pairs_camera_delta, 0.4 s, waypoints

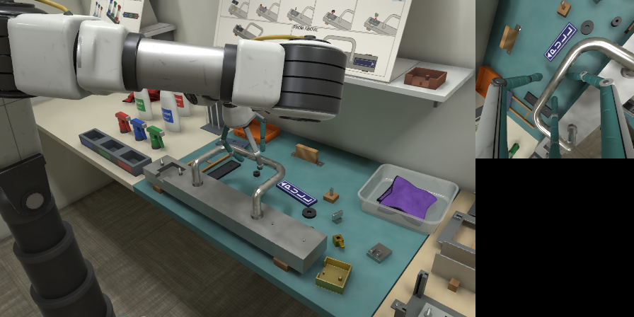R 46 -2 1031, 27 67 69, -61 67 -41, 60, tips 0 -37 199, 32 19 200, -32 18 199. Base. Camera 672, -8 -85 -52

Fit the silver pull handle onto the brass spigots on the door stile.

position x=-9 y=-14 z=-17 rotation rx=-0.5 ry=-0.1 rz=+0.3 grip=-1 thumb thumb_x=+0 thumb_y=+0 thumb_z=+0 index index_x=+0 index_y=+0 index_z=+0 middle middle_x=+0 middle_y=+0 middle_z=+0 | base forward=+0 left=+0 turn_left=+0.0
